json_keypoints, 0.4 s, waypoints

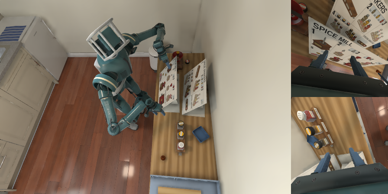R 467 -229 992, 44 0 -90, -90 -2 -44, 60. L 420 167 1105, 42 -7 -91, 42 -87 26, 70. Base. Camera 637 -703 2192, -24 42 -87, 94 33 -10
{"right": {"points": [414.3, -228.6, 1099.9, 502.6, -227.9, 1009.4, 430.8, -229.5, 974.5]}, "left": {"points": [370.3, 176.0, 1213.9, 439.3, 128.2, 1117.1, 401.7, 206.0, 1093.3]}, "base": [0.0, 0.0, 0.000]}

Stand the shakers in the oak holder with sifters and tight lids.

{"right": {"points": [414.1, -227.9, 1100.2, 502.4, -227.3, 1009.7, 430.6, -228.9, 974.8]}, "left": {"points": [394.8, 254.9, 1235.1, 458.7, 209.5, 1133.8, 416.6, 285.7, 1112.7]}}
